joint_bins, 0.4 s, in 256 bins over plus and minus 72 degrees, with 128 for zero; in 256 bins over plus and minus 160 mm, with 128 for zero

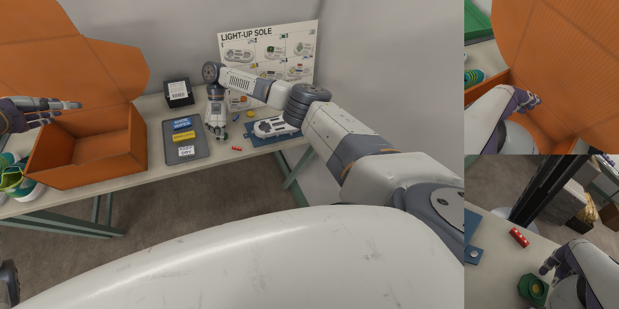R joints 70 15 -77 54 100 -106 -123, 541 -96 23, 0 0 -100, -96 28 0, 31, tips 15 15 125, 15 77 126, 6 44 74, -10 40 66, -22 39 60. L joints 23 44 3 126 41 -89 102, 559 307 259, 56 -62 -55, -59 -76 26, 96, tips 15 12 123, 21 -106 124, 4 -106 125, -13 -107 122, -28 -104 102. Torso joints 669. Base. Camera 116 -19 565, 50 -14 -86, -27 -96 0

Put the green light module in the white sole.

127 127 128 127 127 129 127 52 128 133 128 128 123 128 128 128 128 128 128 128 128 128 128 128 128 128 128 128 128 128 255 128 128 128 128 128 128 128 128 128 128 128 128 128 128 128 128 128 128 128
